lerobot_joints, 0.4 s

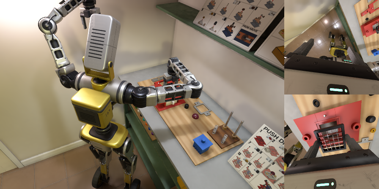R joints 90 60 -89 100 90 -91 -5, 450 -303 163, 0 0 -100, 71 -71 0, 83. L joints 168 25 -135 71 151 -115 31, 343 212 567, 0 0 -100, 0 -100 0, 110. Torso joints 477. Base. Camera -580 -468 987, 70 27 -66, 36 -93 0
{"right_j1.pos": 89.8, "right_j2.pos": 60.3, "right_j3.pos": -89.5, "right_j4.pos": 99.8, "right_j5.pos": 89.8, "right_j6.pos": -90.6, "right_j7.pos": -5.3, "right_grip.pos": 76, "left_j1.pos": 167.9, "left_j2.pos": 24.9, "left_j3.pos": -134.9, "left_j4.pos": 70.9, "left_j5.pos": 151.0, "left_j6.pos": -115.2, "left_j7.pos": 31.3, "left_grip.pos": 100, "t1.pos": 476.7, "forward.pos": 0.0, "left.pos": 0.0, "turn_left.pos": 0.0}

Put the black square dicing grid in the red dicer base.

{"right_j1.pos": 86.8, "right_j2.pos": 58.7, "right_j3.pos": -90.8, "right_j4.pos": 99.2, "right_j5.pos": 87.7, "right_j6.pos": -86.7, "right_j7.pos": -4.2, "right_grip.pos": 67, "left_j1.pos": 167.9, "left_j2.pos": 24.8, "left_j3.pos": -134.9, "left_j4.pos": 70.7, "left_j5.pos": 151.0, "left_j6.pos": -115.4, "left_j7.pos": 31.2, "left_grip.pos": 100, "t1.pos": 475.9, "forward.pos": 0.0, "left.pos": 0.0, "turn_left.pos": 0.0}
